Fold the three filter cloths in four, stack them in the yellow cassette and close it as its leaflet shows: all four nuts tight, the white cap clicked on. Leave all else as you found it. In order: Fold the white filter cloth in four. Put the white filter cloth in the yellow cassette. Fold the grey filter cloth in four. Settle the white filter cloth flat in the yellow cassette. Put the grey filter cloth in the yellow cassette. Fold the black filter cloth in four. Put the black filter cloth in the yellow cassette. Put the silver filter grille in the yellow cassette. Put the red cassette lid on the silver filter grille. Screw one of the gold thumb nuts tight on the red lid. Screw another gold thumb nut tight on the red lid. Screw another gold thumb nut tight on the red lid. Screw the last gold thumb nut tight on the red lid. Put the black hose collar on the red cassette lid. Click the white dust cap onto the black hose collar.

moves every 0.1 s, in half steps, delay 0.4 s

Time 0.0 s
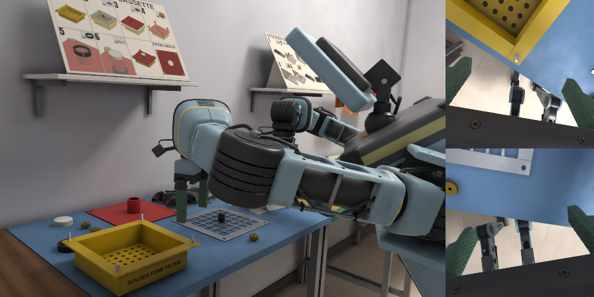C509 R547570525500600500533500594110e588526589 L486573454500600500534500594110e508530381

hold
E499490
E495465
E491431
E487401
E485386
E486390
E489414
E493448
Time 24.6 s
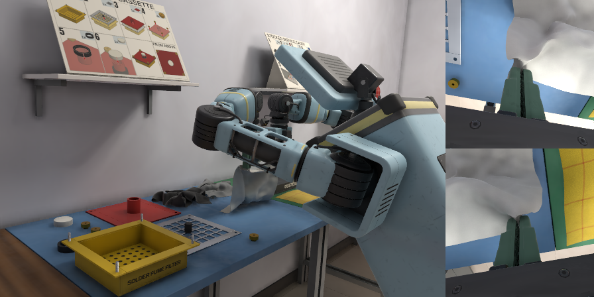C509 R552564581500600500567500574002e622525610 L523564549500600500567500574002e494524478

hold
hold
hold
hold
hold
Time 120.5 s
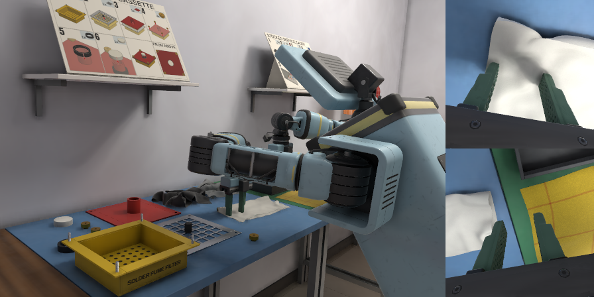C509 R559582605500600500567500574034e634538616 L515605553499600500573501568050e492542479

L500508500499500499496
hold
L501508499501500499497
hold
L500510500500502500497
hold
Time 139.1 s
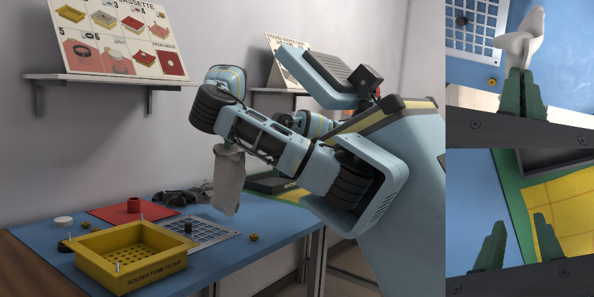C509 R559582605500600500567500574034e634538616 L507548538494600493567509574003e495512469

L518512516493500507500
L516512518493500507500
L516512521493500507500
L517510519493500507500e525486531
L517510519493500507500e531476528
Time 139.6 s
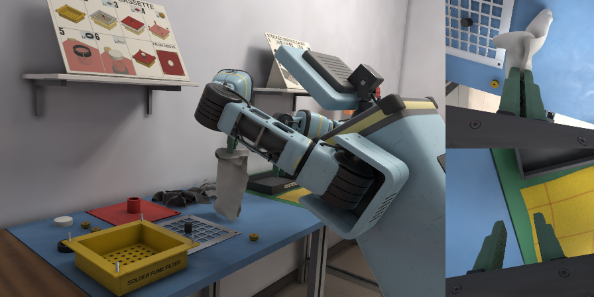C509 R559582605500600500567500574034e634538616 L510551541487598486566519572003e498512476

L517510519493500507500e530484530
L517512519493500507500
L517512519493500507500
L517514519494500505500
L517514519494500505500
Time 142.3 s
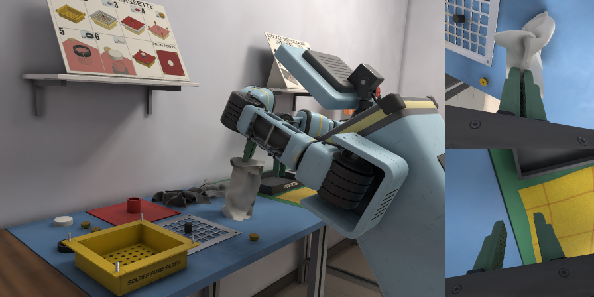C509 R560582606500600500567500574034e635538616 L523561556473591470562541568003e514516499

R515500516 L519518521
R515500516 L517516519
R513500515 L517516519
R512500513 L517516519
R511502512 L517518519501500499500
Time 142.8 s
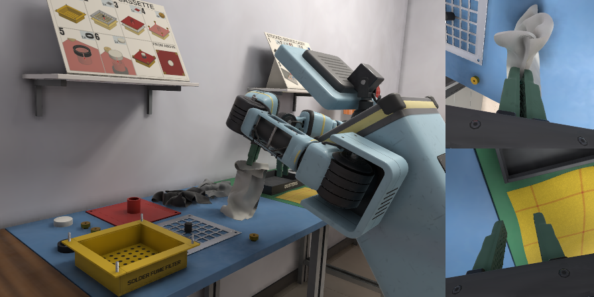C509 R563582610500600500567500574034e640538617 L527565561473591470562541567003e518519504

R511502512 L516520518503500497500e508522512
R509500510 L516520518504500496500e504532513
R508500509 L516522518504500496500e504534513
R508500509 L516522518506500495500e501536510
R507500507 L516522518506500495500e504536513
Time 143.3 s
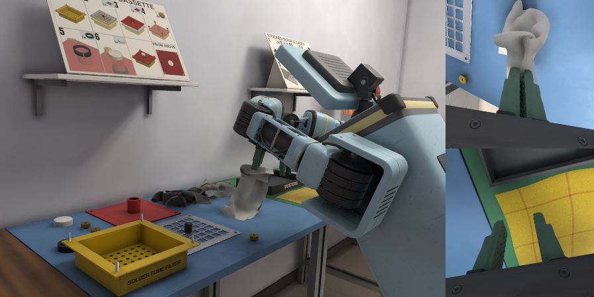C509 R567582614500600500567500574034e643539617 L532570566473592471562540568003e523523509

R507500507 L516524518504500496500e505536512
R507498507e503502500 L515522516504500496500e507532510
R508500506e508500500 L511516512e505524506
R507500507e506496500 L505506506501500499500
hold
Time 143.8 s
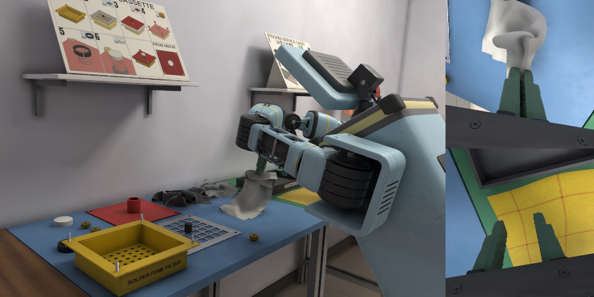C509 R569582616500600500567500574034e645539617 L537575571478594475564534570003e524533512

hold
hold
R500500500
hold
hold
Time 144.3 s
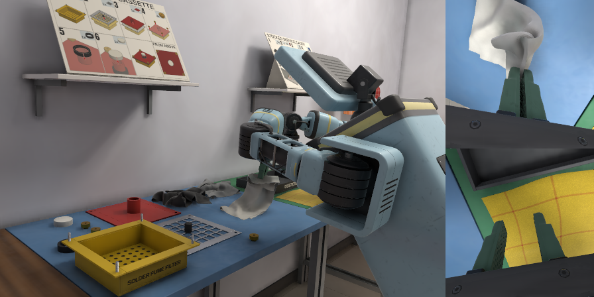C509 R570582618500600500567500574034e646539617 L539578573479595477564531570003e524536513

L497504500501500499500
L497508500503500497500e490490492
L497510500504500496500e488492492
L496512501507500496500e485494492
L494518500506500495500e482498489
L494516500507500493500e479496486
L494518500507500493500e478504485
L492516500507498493500e478504485
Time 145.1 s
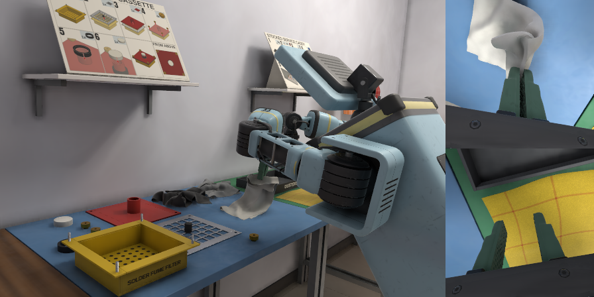C509 R571582618500600500567500574034e646539617 L538580573481596479565528571003e522535511

L492514497507498493500
L490514495506500495500
L488510492
L485508489503500497500
L482508486
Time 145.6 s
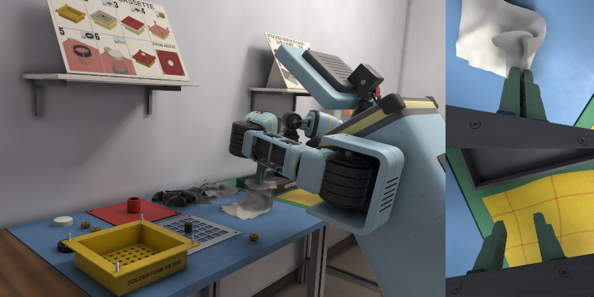C509 R570582618500600500567500574034e646538617 L536584573487598486566519573003e516535507

L481506485501500499500
L481506485501500499500
L481504485
L482504484501500499500
L481504482
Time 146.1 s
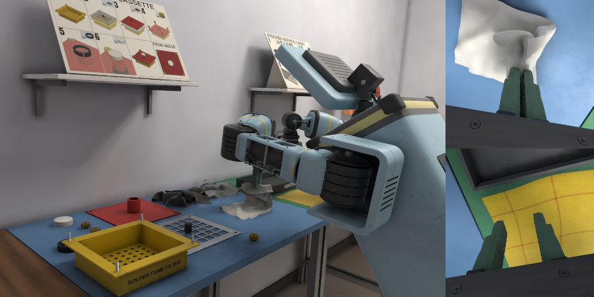C509 R570582618500600500567500574034e646538617 L532587570490599489566515573003e510537503

L481504482
L481502482
L481502482
L482502484
L487502485e487494482
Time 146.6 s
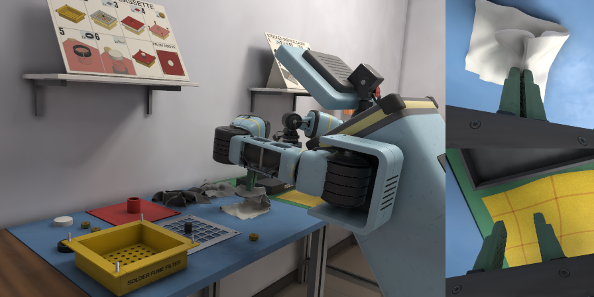C509 R570582618500600500567500574034e646538617 L527588566491599490566514573003e505538498

L489502488
L492500491
hold
hold
L500500500
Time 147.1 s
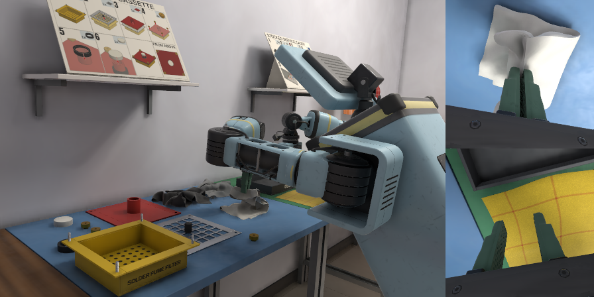C509 R570582618500600500567500574034e646538617 L523589561491599490567514573003e501538493

hold
hold
hold
L499502499
L497504497
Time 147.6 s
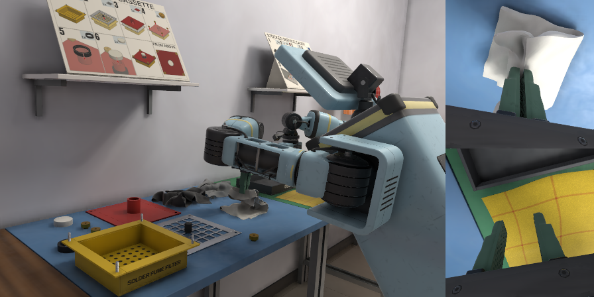C509 R570582618500600500567500574034e646538617 L522589560491599490567514573003e501538493

L495506494
L493508493
L493512493
L495514494501500499500
L496516498
L500516500503500497500
L504516504504500496500
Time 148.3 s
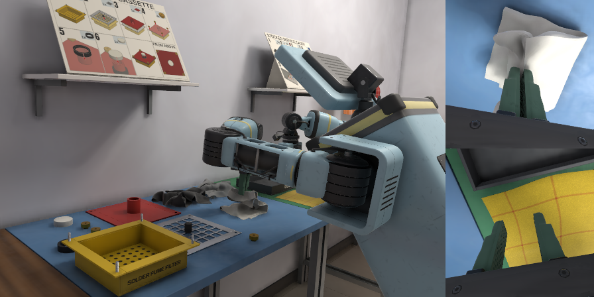C509 R570582618500600500567500574034e646538617 L521590559490599490567514573003e500539491

L505516506506500495500
L507518507504500496500
L507518507504500496500
L508518509504500496500
L507518507506500495500
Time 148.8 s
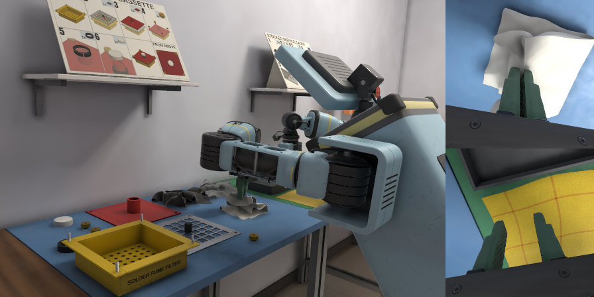C509 R570582618500600500567500574034e646538617 L521594559493599492567510574003e498542490

L507518507506500495500
L507516507504500496500
L507514507504500496500
L507512507
L503508506503500497500
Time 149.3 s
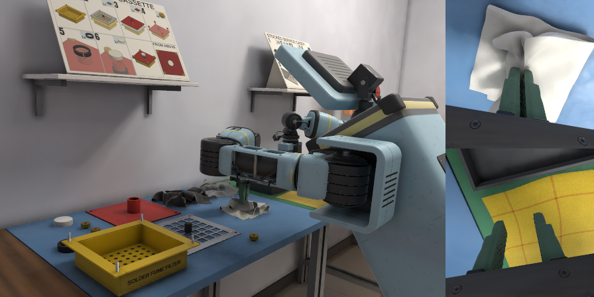C509 R570582618500600500567500574034e646538617 L522599561497600497567504574003e498546490

L503506503
hold
hold
hold
hold
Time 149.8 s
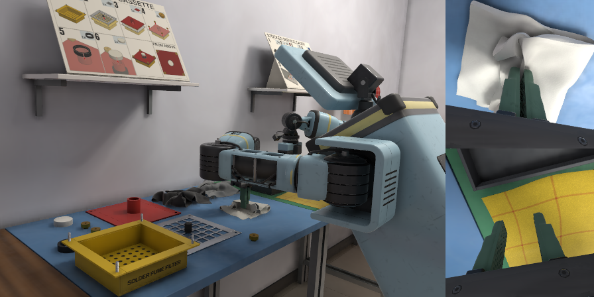C509 R570582618500600500567500574034e646538617 L524602563500600500567500574003e498548490

hold
L500502500
hold
L500504500
L500504500
L500504500
L500504500
hold
